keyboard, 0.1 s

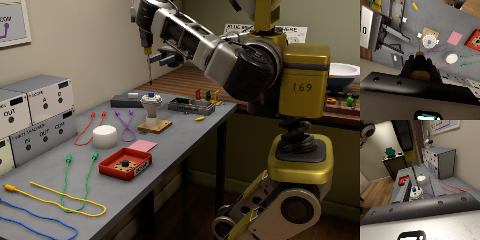R -89 280 1305, -60 9 -79, -80 -2 61, 46. L -113 199 1243, 4 100 7, -36 8 -93, 32. Base. Camera 496, 0 36 93, 100 1 0

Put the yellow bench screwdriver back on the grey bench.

L> a2 f10 w2 i2 e3 l1 x32
